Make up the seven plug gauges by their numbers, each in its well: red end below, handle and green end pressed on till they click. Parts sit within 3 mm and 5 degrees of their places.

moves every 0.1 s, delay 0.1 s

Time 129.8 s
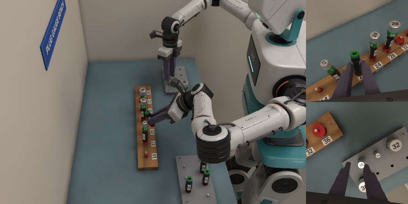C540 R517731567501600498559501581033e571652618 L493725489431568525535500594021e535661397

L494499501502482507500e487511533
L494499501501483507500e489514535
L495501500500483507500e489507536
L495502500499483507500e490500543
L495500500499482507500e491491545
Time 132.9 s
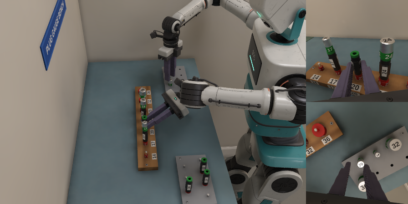C540 R518731567501600498559501581033e571651618 L488732490416538461457499590022e529665454

L501502500
hold
hold
hold
hold
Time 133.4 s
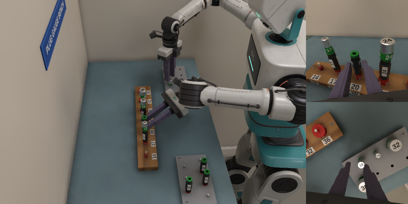C540 R517731567501600498559501581033e571651618 L488732490417542462458500591032e528664453

L499499500
R502500503501499500500 L499491500
R503500505502499501500e502500501 L500481500e500479501
R503499505 L500469500e501468502
R503500505501499501500 L502463499501499499503e502462497
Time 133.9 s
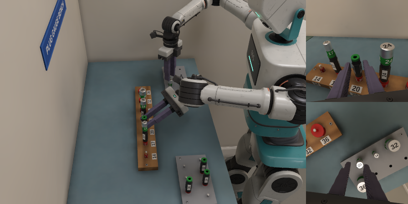C540 R518731568501600499558500581033e572651619 L488728489418542462458500591032e528660453

L509472491504497494500e503460490
R501500501 L518486482506494488500e502467481
L522493478508492485500e502472474
L523497477508492484500e502477470
L524499477509492485500
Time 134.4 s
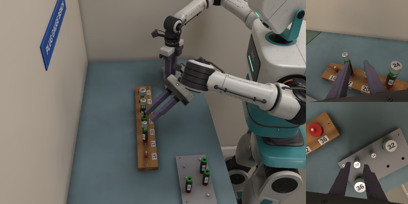C540 R519731569500600500558500582033e573651619 L494715483428558461452499587035e529640445

L525500478510492485500
L525501478510493485500
L524502478509493486500
L524502478510492486500
L525503479511492486500
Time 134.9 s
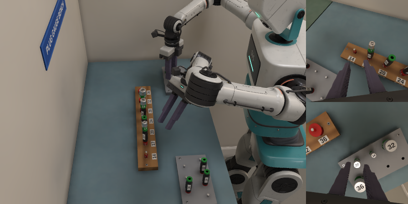C540 R519731569500600500558500582033e573651619 L508715470453581466440500580035e530637423

L525503479511493487500
L525503479511493487500
L525504480511492487500
L524504480512492488500
L524504480513493488500
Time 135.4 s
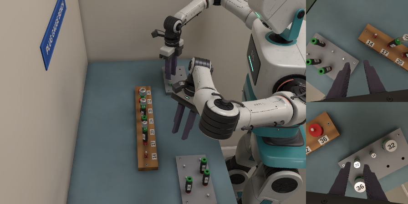C540 R519731569500600500558500582033e573651619 L522717458480596480429500570035e538641397

L524505480513493488500
L524506481513493489500
L523506482513493489500
L523506482513493490500
L521507483513493491500
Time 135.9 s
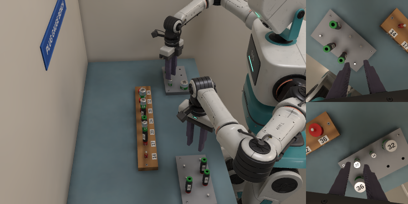C540 R519731569500600500558500582033e573651619 L535720448503600505420499560035e557651373

L516506487510495493500
L510504491506496495500
L505502496503498497500
hold
hold
